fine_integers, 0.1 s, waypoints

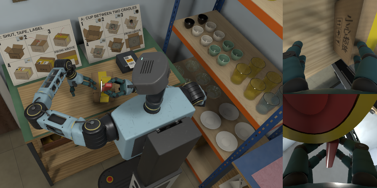R 334 61 253, 13 95 29, -81 28 -52, 15, tips 19 -12 129, 19 19 132, -19 18 131, -19 -13 130. L 493 136 90, -13 -38 -92, -30 -87 40, 112, tips 19 66 131, 19 -66 131, -19 -66 131, -19 66 131. Base. Camera -367 389 1278, 47 -37 -80, -47 -87 12
33389,6100,25324,-11048,7001,7298,1483,1930,-1212,12946,1857,1891,13192,-1857,1763,13109,-1857,-1341,12971,49299,13559,9020,26983,-4539,-924,11170,1864,6577,13114,1857,-6612,13091,-1857,-6634,13084,-1857,6602,13110,0,0,0

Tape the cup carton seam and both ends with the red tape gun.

33417,6190,25591,-11072,6958,7190,0,1882,868,11858,1857,-2698,9794,-1857,-2647,9720,-1857,2361,10535,49213,13647,8477,27238,-4609,-938,10069,1868,5922,13303,1857,-6604,13097,-1857,-6717,13118,-1857,5699,13461,-4,4,1
